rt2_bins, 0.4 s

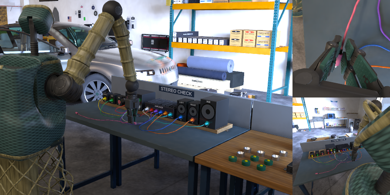R 531 -327 60, 0 -1 -100, 95 -31 0, 11. Camera -1292 -1556 711, 83 51 -22, 53 -85 1

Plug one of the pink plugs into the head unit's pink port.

0 164 163 163 129 127 185 255
